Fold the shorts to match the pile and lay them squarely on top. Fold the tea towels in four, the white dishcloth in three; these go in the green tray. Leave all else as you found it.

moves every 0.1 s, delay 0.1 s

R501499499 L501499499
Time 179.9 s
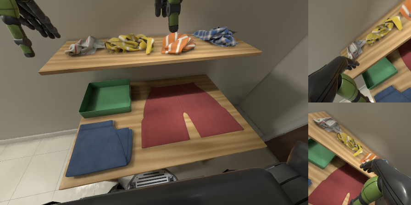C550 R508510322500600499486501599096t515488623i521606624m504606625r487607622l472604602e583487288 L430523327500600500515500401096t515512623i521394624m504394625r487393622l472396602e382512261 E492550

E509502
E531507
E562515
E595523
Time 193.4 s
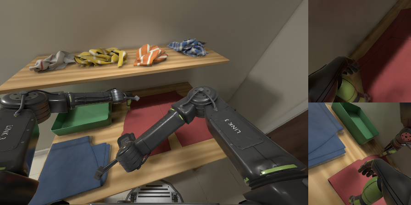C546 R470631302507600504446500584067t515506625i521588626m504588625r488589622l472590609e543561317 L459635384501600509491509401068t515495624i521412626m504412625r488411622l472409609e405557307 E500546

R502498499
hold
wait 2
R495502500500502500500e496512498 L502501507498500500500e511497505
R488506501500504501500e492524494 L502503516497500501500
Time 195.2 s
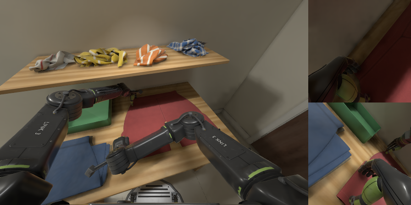C546 R460643304506600503457500590067t515506625i521588626m504588625r488589622l472590609e539585309 L460643401500600500491500400068t515495624i521412626m504412625r488411622l472409609e425564315 E500546

R501501499 L501501498
R501502499 L500502499
R501502499 L500502499
R501502500 L501502499
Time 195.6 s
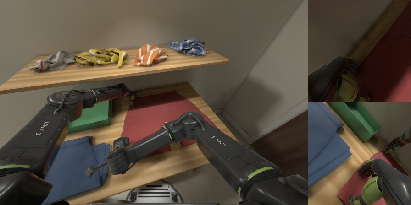C546 R460644304507600503458500591067t515506625i521588626m504588625r488589622l472590609e539586308 L460644401500600500491500400068t515495624i521412626m504412625r488411622l472409609e425565315 E500546

R501502500 L501502499
R502503500 L501502498m500499500
R501503499 L501502498
R501502499
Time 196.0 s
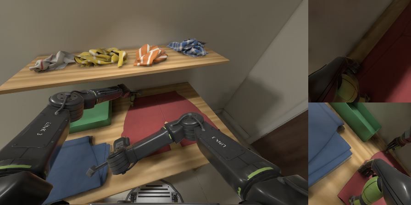C546 R460646304507600503458500591067t515506625i521588626m504588625r488589622l472590609e539586308 L460645402500600500491500400068t515495624i521412626m504412625r488411622l472409609e426565315 E500546

R501502500 L501503498
R501503500
Li500500499m500498501
R501502499
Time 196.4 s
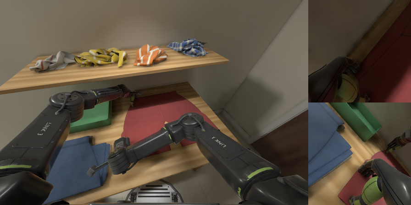C546 R460646305506600503458500591067t515505624i521588626m504588625r488589622l472590609e538587309 L460645402500600501491501400068t515495624i521412625m504413625r488411622l472409609e426566315 E500546

hold
Ri500501499 Lt500499500i500499500
L501502498499500500500
Lm500497501
hold
Rm500501501
Ri500500501 Li500499501
Rt500505500i500493501m500495501r500495500l500495501 Lt500495500i500507501m500504501r500505500l500505501
R501502500m500495500l500494500 L501503497i500506500
R501502501i500495500m500495500r500495500l500495500 L500503495t500495500i500504500m500505500r500505500l500504500
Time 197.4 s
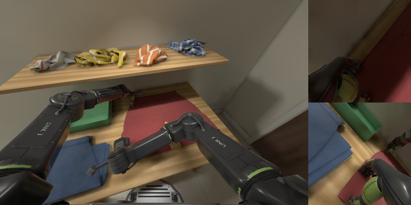C546 R460646305507600503458500591065t515506624i521586626m504586626r488587622l473587609e538586309 L460645402500600501491501400064t515493624i521414626m504414625r488413622l473412610e426566315 E500546

R500502501t500505500i500496500m500495500r500495500l500496500 L500503494t500496500i500504500m500505500r500505500l500503499
R500502501t500505500i500496500m500495500r500495500l500495500 L500503494t500496500i500505500m500505500r500505500l500503500
R500502502t501505500i500495500m500495500r500495500l500495500 L500502494t500496500m500505500r500505500l500504500
Rt501506500i500495500m500494500r500495500l500496500 L500503494t500496500i500505500m500505500r500505500l500505500
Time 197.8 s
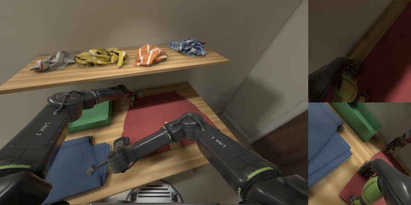C546 R460646306506600503458500591058t514508624i521581626m504581626r488580622l473580609e538586309 L460645401500600501491501400055t515488624i521418625m504418625r488420622l473417609e424565315 E500546

R501502501i500495500m500494500r500495500l500495500 L500503494t500496500i500505500m500505500r500505500
R500502502t501506500i500495500m500494500r500495500l500495500 L500503494t500496500i500505500m500505500r500505500l500504500
R500502502i500495500m500494500r500495500l500495500 L500503494t500496500i500505500m500505500r500505500l500505500
R500502502t501506501i500494500m500494500r500495500l500495500 L500503494t500496500i500505500m500505500r500505500l500505500
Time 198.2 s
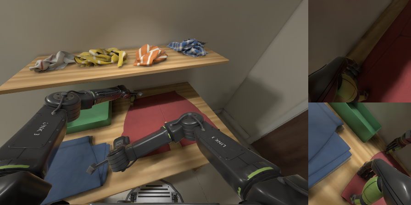C546 R459646307506600503458500591049t514512624i521576626m504575626r488574622l472575609e538586309 L460645400500600501491501400047t515484624i521422626m504423625r488426622l473423609e423564314 E500546

Rt501506500i500494500m500494499r500495500l500495500 L499503494t500496500i500505500r500505500l500505500
R501502501t501506500i501494500m500494499r500495500l500495500 L499503494t500495500i500505500m500504500r500505500l500505500
R500502502t501506500i501494500m500494500r500495500l500495500 L499504495t500495500i500506500m500504500r500505500l500505500
R500502502t501506500i500494500m500495500r500495500l500495500 L499504495t500495500i500506500m500504501r500505500l500505500
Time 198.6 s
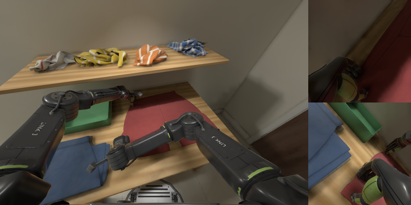C546 R459646308507600503458500591039t514515624i521570626m504569625r488568622l472569609e538585309 L460645398500600501491501400039t515480625i521425626m504427625r488432622l472429609e422564314 E500546

R500502502t501506500i500494500m500495500r500495500l500495500 L500504494t500495500i500506500m500504501r500505500l500505500
R500502502t501507500i500493500m500494500r500495500l500495500 L500504494t500494500i500506500m500505500r500505500l500505500
R500502502t501507500i500493500m500495500r500495500l500495500 L500504494t500494500i500507500m500505500r500505500l500505500
R500502501t501507500i500492499m500495500r500495500l500495500 L499504494t500494500i500507500m500505500r500505500l500505500
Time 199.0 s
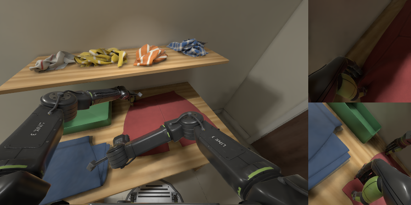C546 R458646309506600503458500591028t514520625i521564626m504562626r488562622l472562609e538585309 L460645397500600501491501400029t515475625i521431626m504432625r488438622l472436609e421564314 E500546

R500502501t500507500i500492499m500494500r500495500l500495500 L499503494t500494499i500508499m500505500r500505500l500505500
R500502501t500508500i500492499m500494500r500495500l500495500 L499504494t500494499i500508499m500505500r500505500l500505500
R500502502t501508500i500494500m500494500r500495500l500495500 L500504494t500494500i500508499m500505500r500505500l500505500
R500502502t501509500i500494500m500494500r500494500l501494500 L500503494m500505500r500505500l500505500
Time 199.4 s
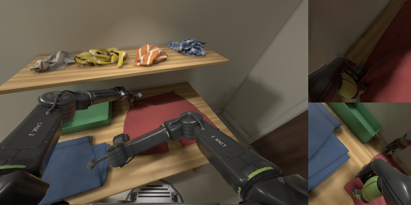C546 R458646310507600503458500591015t514526625i521556626m504555626r488556622l472556609e537585309 L460645396500600501491501400017t515470624i521438626m504438625r488444622l472442609e419563314 E500546

R500502502t501509499i500493499m500494499r500494500l501494500 L500503494t500495500i500506500m500505500r500505500l500505500
R500502502t501509499i500493498m500494499r500494500 L500503495t500494500i500506500m500505500r500505500l500506500
Rt501509499i500494498 Lt500493500i500506500m500505500r500505500l501505500
Rt502510497m501498499 Lt500493499i500507499m500505500
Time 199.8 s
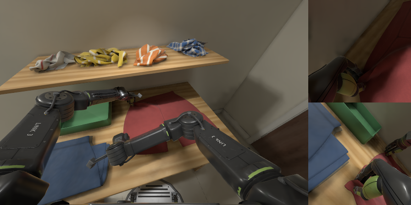C546 R457646311507600502458501591003t514531625i521550625m503549625r488549622l473550609e537585309 L460645395500600501491501400007t515465625i521443626m504444625r488450622l472448609e419563313 E500546

Rt504525492i499489496m501494497 L500504497t500491499i500503499m500505500
Rt505537484i497481492m501490495 Lt500496499m500506500l500501500
Rt506539481i497480490m501489494 L500503497t500494498i499504499m500502499
Rt506539481i496480490m502488494 Lt501481493i499512496m500505497
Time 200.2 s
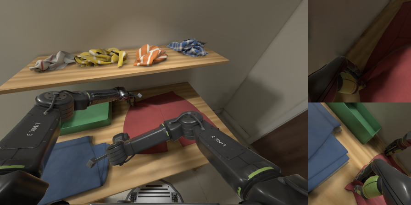C546 R457646311507600503458500591000t514534625i522548625m502549625r488547622l473549609e537585309 L460644395500600501491501400004t515464626i522444626m504447627r488453622l473451609e418563313 E500546

Lt503467486i498518493m500508495
Rt506539481 Lt505459479i498523490m500511494
Rm498487493 Lm501511494
hold
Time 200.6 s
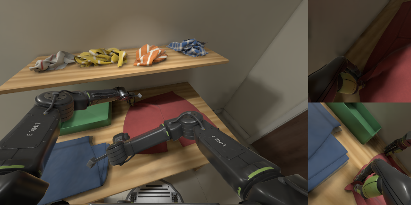C546 R457646311507600503458500591000t515535625i522549625m508549626r488547622l473549609e537585309 L460645395500600501491501400001t515462625i520446626m503447625r488453622l472451609e418563313 E500546

R501500499 Lt505460479i499523489
R503493499500500501500i497479489e506505499 L499500498502499501500
R505486500499501502500e511509498 L500497497505499501500
R507481501499501502500e512510498 L501494497507499501500
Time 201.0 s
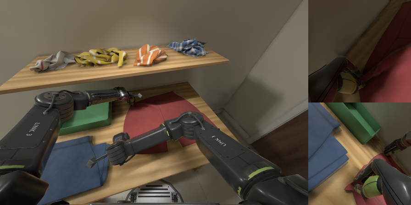C546 R458644311506600502458500591000t514535625i521549625m504550626r488547622l473549609e540587308 L460644394500600503492503400001t515462625i521446626m505447626r488453622l472451609e417562313 E500546

R507479501500501502500i497478489e512508498 L502491497508499501500
R508479500500501502500e511502501 L503490497508498500500
R509478501499501503500e511496504 L503490498509498500500
R510479502499501503500 L503491499509499501500
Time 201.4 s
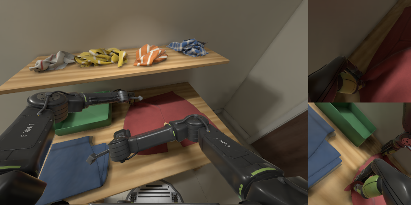C546 R461635311502600501460500591000t514535625i522549625m504550626r488547622l473549609e545588309 L460641394499599515494515401001t515462625i521446626m505447626r488453622l472451609e413563311 E500546

R512478502499501502500e512487508 L504489499509499501500
R513478502498502503500e513485509 L504489499507498502500
R514478503498503504500e515483509 L504489499506497502500
R516478503498503504500e518479510 L505488499505497502500
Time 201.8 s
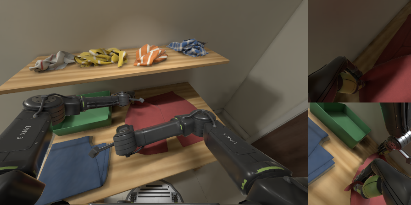C546 R466626313498600499462500593000t514535625i522549625m504550626r488547622l473549609e551581312 L461637394496596527496527404001t515462625i521446626m505447626r488453622l472451609e412564310 E500546

R517478503499502504500 L506489499505497502500
R518479504499502504500 L506490500505497502500
R519479504498502504500 L506490500505497502500
R520480504498502503500 L506489500505497502500e507498504
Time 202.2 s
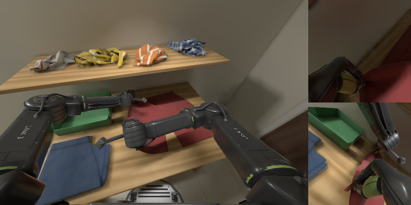C546 R473616315491600498466499594000t514535625i522549625m504550626r488547622l473549609e560576315 L463632395492594534500534406001t515462625i521446626m505447626r488453622l472451609e413564310 E500546

R520482505498502503500 L506489500505497502500
R519484505498503503500 L506490500505498502500
R519485504499502503500t506539480 L506492500504498502500
R518486504499502503500 L506492500504498502500
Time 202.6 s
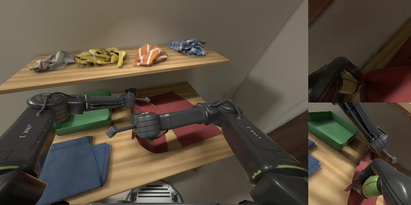C546 R481609317486599495469500595000t514535625i522549625m504550626r488547622l473549609e570573314 L466628395488591540502541409001t515462625i521446626m505446626r488453622l472451609e415563311 E500546

R518487504499502503500 L506492501504498502500
R518488504499502503500 L505493501504498502500
R517489504499502503500 L505494500503498501500
R510493502 L503496499502498501500m500512494
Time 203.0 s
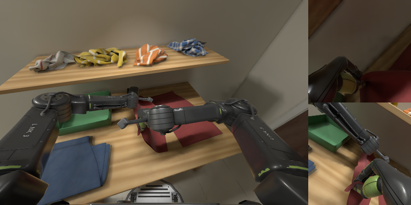C546 R489604320481598495472500596000t514535625i522549625m504550626r488547622l473549609e580571312 L468625396484588545504546411001t515462625i521446626m505446626r488453622l472451609e417564312 E500546

hold
hold
L499499500
hold
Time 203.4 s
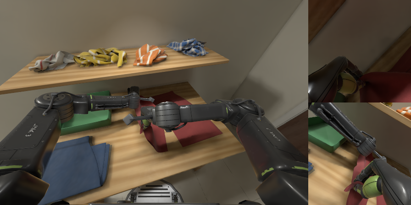C546 R490603320480598494472500596000t514535625i522549625m504550626r488547622l473549609e580571312 L468625396483587546505547412001t515462625i521446626m504446626r488453622l472451609e418564313 E500546

R501499498
hold
hold
hold
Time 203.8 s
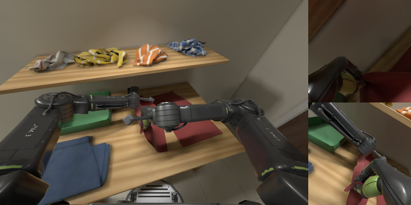C546 R490603320480598494472500596000t514535625i522549625m504550627r488547622l473549609e580571312 L468625396483587546505547412001t515462625i521446626m504446626r488453622l472451609e418564313 E500546

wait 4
B500499500
B502492500
B505482500
R504499500 B508471500
B510461499
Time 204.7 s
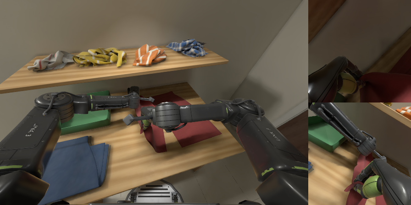C546 R491603320481598494472500596000t514535625i522549625m504550627r488547622l473549609e585571313 L469624397484587546505547412001t515462625i521446626m504446626r488453622l472451609e423564314 E500546

B512453499
B514446500
B515441500
B516439499
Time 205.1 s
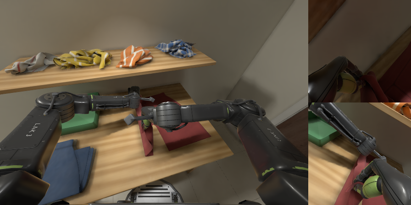C546 R491603320480598494472500596000t514535625i522549625m504550627r488547622l473549609e585571313 L469625396483587546505547412001t515462625i521446626m504446626r488453622l472451609e422564314 E500546

B516439499
B516441500
B515445500
B513450499
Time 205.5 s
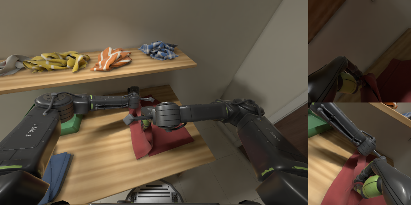C546 R490603320480598494472500596000t514535625i522549625m504550627r488547622l473549609e583571313 L468625396483587545505547412001t515462625i521446626m504446626r488453622l472451609e420564313 E500546

B511457499
B509466500
B506476500
B503486500
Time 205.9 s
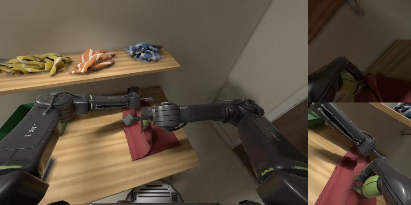C546 R489603320480598494472500596000t514535625i522549625m504550627r488547622l473549609e580571312 L467624396483587546505547412001t515462625i521446626m504446626r488453622l472451609e417564312 E500546

hold
hold
hold
hold
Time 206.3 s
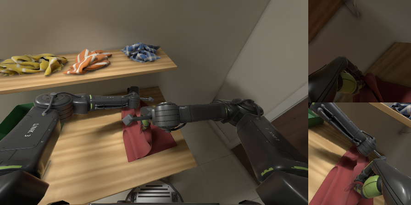C546 R490603320480598494472500596000t514535625i522549625m504550627r488547622l473549609e581571312 L468624396483587546505547412001t515462625i521446626m504446626r488453622l472451609e418564313 E500546

hold
hold
hold
hold
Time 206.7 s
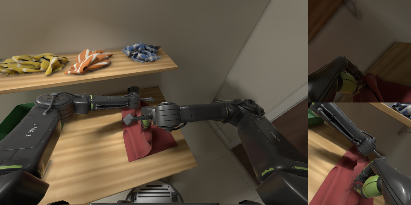C546 R490603320480598494472500596000t514535625i522549625m504550627r488547622l473549609e580571312 L468625396483587546505547412001t515462625i521446626m504446626r488453622l472451609e418564313 E500546

R495493498 L494494497501500500500
R490488497 L488490496502500499500
R488485497500500501500 L484488495503501499500
R487485497 L483489494503501499500
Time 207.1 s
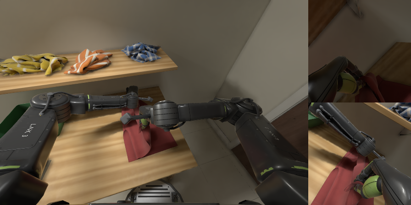C546 R487600319480598494472500596000t514535625i522549625m504550627r488547622l473549609e576569314 L465622395484587547505549413001t515461625i521446626m504446626r488453622l472451609e413562311 E500546

R486485496499500501500 L483488495
R485485496 L483488495502500499500
R485484496500500501500 L481488494504501499500e481492490
R484485495500500501500 L479490493504501499500
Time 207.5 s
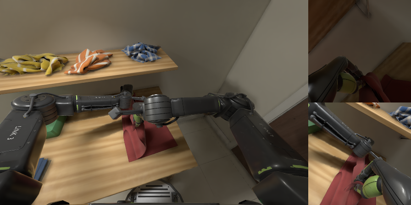C546 R481593319478597493472500596000t514535625i522549625m504550627r488547622l473549609e569565316 L457617393485585551505552415001t515461625i521445627m504446626r488453622l472451609e404560306 E500546

R483486496499500501500 L478490493503500499500
R482487496498500500500e481485504 L478491493502500499500
R482487496498500499500e481479504 L478492493502501499500
R483488496498500499500e483482503 L478492493502501499500
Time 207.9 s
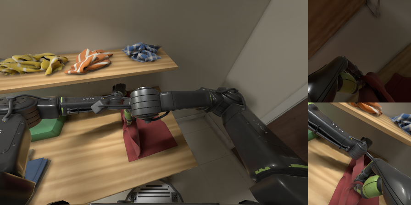C546 R473588317478597491472502596000t514535625i522549625m504550627r488547622l473549609e560559318 L447613391487583554505555417000t515461625i521445627m504446626r488453622l472451609e396558300 E500546

R484490495497500500500 L479493493
R484490495497500500500 L480494493502501500500
R485491496 L481495494
R486492497498500499500 L482496494501500499500
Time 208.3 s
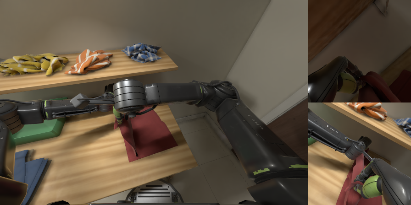C546 R465584316479597488472506596000t514535625i522549625m504550627r488548622l473549609e552555319 L437611388489582557504557418000t515461625i521445627m504446626r488453622l472451609e389557293 E500546

R487493496e487488500 L483496495502500499500
R489494496498500500500e490483498 L484497495e490499488
R494496497e495488499 L491497496e495497494
hold
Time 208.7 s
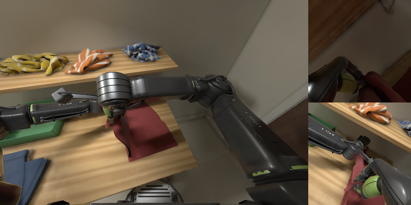C546 R459581315479597485472509596000t514535625i522549625m504550627r488548622l473549609e548549318 L430610386489581558505559419000t514461625i521445627m504446626r488453622l472451609e385556289 E500546

L501499500
hold
hold
hold
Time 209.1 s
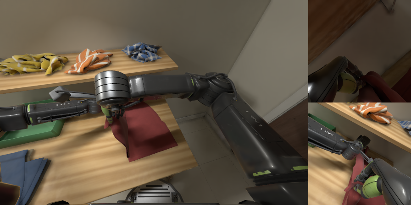C546 R459581315479597485472509596000t514535625i522549625m504550627r488548622l473549609e548549318 L430610386490581558505558419000t514461625i521445627m504446626r488453622l472451609e384556289 E500546

hold
hold
hold
hold
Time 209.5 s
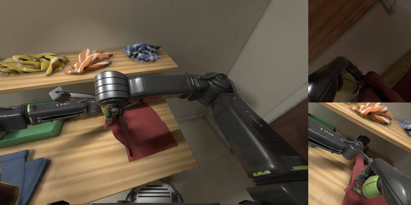C546 R459581315479597485472509596000t514535625i522549625m504550627r488548622l473549609e548549318 L430609386489581558505559419000t514461625i521445627m504446626r488453622l472451609e385556289 E500546

hold
hold
hold
hold
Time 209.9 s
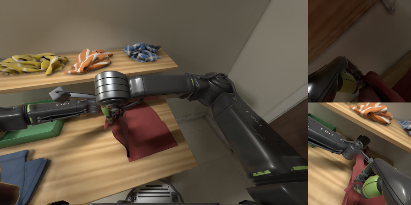C546 R459581315479597485472509596000t514535625i522549625m504550627r488548622l473549609e548549318 L430609386489581558505559419000t514461625i521445627m504446626r488453622l472451609e385556289 E500546

hold
hold
hold
hold
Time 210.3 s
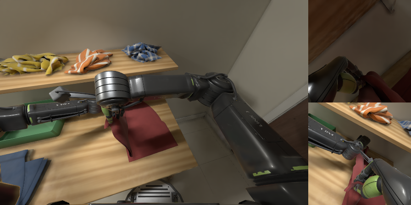C546 R459581315479597485472509596000t514535625i522549625m504550627r488548622l473549609e548549318 L430609386489581558505559419000t514461625i521445627m504446626r488453622l472451609e385556289 E500546

hold
hold
hold
hold
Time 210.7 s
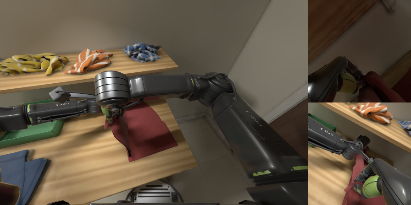C546 R459581315479597485472509596000t514535625i522549625m504550627r488548622l473549609e548549318 L430609386489581558505559419000t514461625i521445627m504446626r488453622l472451609e385556289 E500546

hold
hold
R502506499501500501500e502498500 L504503501500499501500
R504513499e509496501 L506507501498498502500
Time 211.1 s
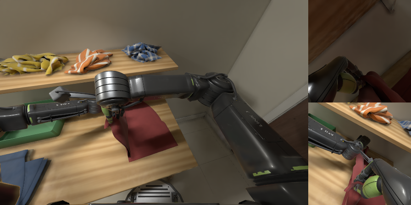C546 R459583315479597485472508596000t514535625i522549625m504550627r488548622l473549609e549549319 L430610386489581558505558419000t514461625i521445627m504446626r488453622l472451609e385556290 E500546

R506515500501500502500e510501501 L508509502498497502500
R507515500501501502500e509507501 L508509502498496503500
R508515500501501502500 L509508502497497503500
R508515500501500502500 L508507502497497503500
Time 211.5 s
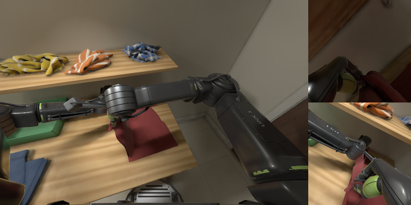C546 R461590315476596487472506596000t514535625i522549625m504550627r488548622l473549609e553551319 L433615387483583554507555417000t514461625i521445627m504446626r488453622l472451609e390558295 E500546

R509514501500501503500 L508507502498496503500
R511514501500502504500 L510507502498497502500
R514514503500502505500 L510506503498497502500
R515514503500502506500 L510505503498496503500
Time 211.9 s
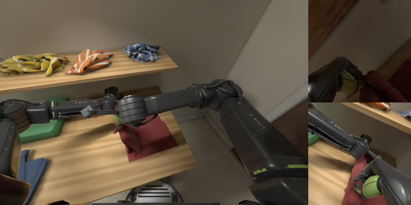C546 R466597316470595488474504596000t514535625i522549625m504550627r488547622l473549609e560557318 L437619389477584550509553415000t514461625i521445627m504446626r488453622l472451609e395559299 E500546

R517514503500503506500 L511506502497496503500
R519514503500503505500 L512506503497497503500
R520514504500502505500 L512505503498496504500
R521514505500502506500 L512505503498496504500
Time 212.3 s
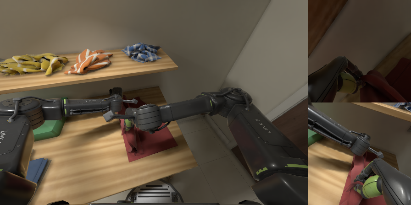C546 R473604318462592489477502597000t514535625i522549625m504550627r488547622l473549609e572564316 L441622390470584545512550414000t514461625i521445627m504446626r488453622l472451609e402561304 E500546

R523515505500503506500 L513506503497496503500
R523514504499503506500 L513506503497496503500e521502512
R522514504499503506500 L512506503497496503500
R521515504500502506500 L512506503497496504500
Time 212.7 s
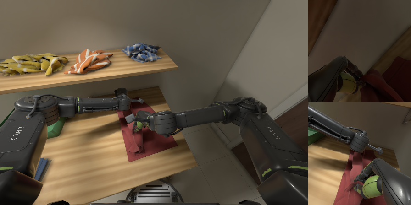C546 R482611321453588490482501598000t514535625i522549625m504550627r488547622l473549609e585571310 L446625392464585539515546413000t514461625i521445626m504446626r488453622l472451609e410563309 E500546

R520515504500502506500e528521480 L512507503497496504500
R519514504500503506500 L511506503497496503500
R519515504499503506500 L511506503497496503500
R518514504499503505500 L511506503497496504500
